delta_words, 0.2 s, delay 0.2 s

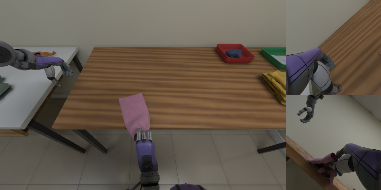R 0 475 159, 1 54 84, -15 -83 54, 0, tips 24 58 120, 22 70 125, 5 41 120, -12 50 119. L -348 343 362, 0 100 0, -22 0 -97, 50, tips 15 -15 124, 21 -79 125, 4 -80 126, -13 -80 121. Base. Head 0 52. Camera 506, 0 78 62, 100 0 0

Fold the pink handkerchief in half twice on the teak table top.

R right 1 down 15 near 3 tipaway 1 tipright 1t497529479i499475492m500499499r500500500 L right 0 open 1t500500500i500500500m500500500r500500500 B500500500 E500500
